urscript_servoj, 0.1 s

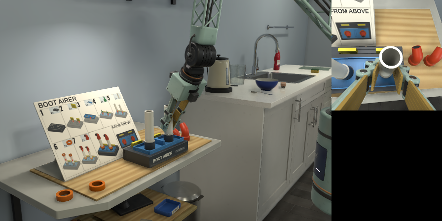R joints 0 38 135 -131 25 -11, 702 -104 133, 39 -32 -86, -63 -78 0, 33. Torso joints 179. Base. Camera 486 1211 518, 17 -96 -24, -99 -17 0
servoj([-0.0073, 0.6718, 2.3507, -2.2890, 0.4417, -0.1876])
rq_move(208)
set_torso([0.179])
set_base([0.000, 0.000, 0.0000])

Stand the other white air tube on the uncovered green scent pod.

rq_move(184)
set_base([0.000, 0.000, -0.0002])
